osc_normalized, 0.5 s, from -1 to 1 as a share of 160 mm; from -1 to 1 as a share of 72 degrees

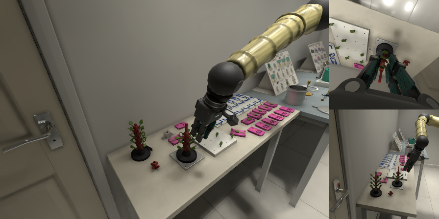R 702 107 163, 34 -2 -94, 5 100 0, 20. Camera 400 473 506, 72 -52 -46, -61 -79 -7

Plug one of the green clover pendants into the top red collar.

[0.027, 0.029, -0.023, 0.029, 0.009, 0.019, 0.99]
